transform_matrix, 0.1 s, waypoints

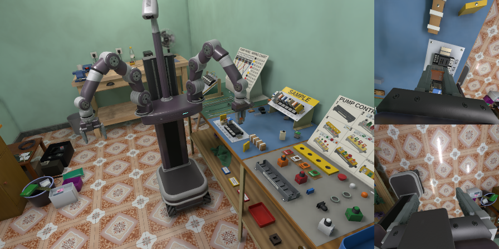R 241 -497 141, 0 0 -100, 0 -100 0, 94. L 386 349 106, 0 1 -100, 4 -100 -1, 27. Base. Camera 1386 -256 776, -83 22 -51, 31 94 -10
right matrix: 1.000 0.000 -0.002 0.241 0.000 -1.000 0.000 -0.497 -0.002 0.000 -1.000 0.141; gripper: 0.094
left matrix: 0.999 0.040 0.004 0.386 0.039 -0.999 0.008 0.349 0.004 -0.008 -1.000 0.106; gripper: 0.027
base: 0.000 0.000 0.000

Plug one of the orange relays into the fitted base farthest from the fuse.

right matrix: 1.000 0.000 -0.001 0.241 0.000 -1.000 0.001 -0.496 -0.001 -0.001 -1.000 0.141
left matrix: 1.000 -0.006 0.002 0.392 -0.006 -1.000 -0.002 0.327 0.002 0.002 -1.000 0.081; gripper: 0.000
base: -0.001 0.000 0.000
